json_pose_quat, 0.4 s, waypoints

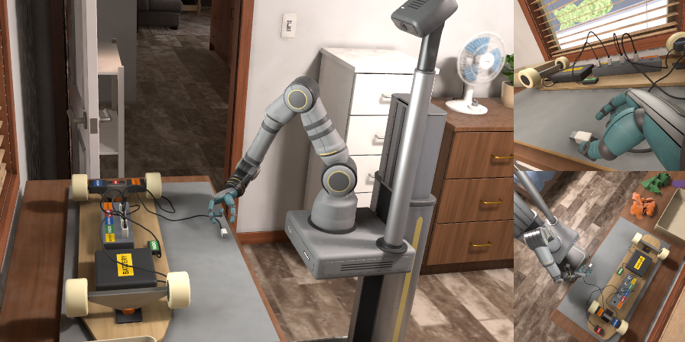R 399 -7 47, 2 85 -53, 100 -2 0, 25, tips 13 13 104, 13 65 105, 5 36 62. Base. Camera 768 1495 842, -27 -88 -38, -96 26 8
{"arm": {"position": [0.399, -0.007, 0.047], "rotation": [0.340, -0.624, -0.612, -0.346], "gripper": 0.025, "thumb": [0.013, 0.013, 0.104], "index": [0.013, 0.065, 0.105], "middle": [0.005, 0.036, 0.062]}, "base": [0.000, 0.000, 0.000]}

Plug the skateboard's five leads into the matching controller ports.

{"arm": {"position": [0.399, 0.012, 0.026], "rotation": [0.342, -0.624, -0.614, -0.341], "gripper": 0.016, "thumb": [0.013, 0.021, 0.104], "index": [0.013, 0.057, 0.105], "middle": [0.005, 0.037, 0.062]}}
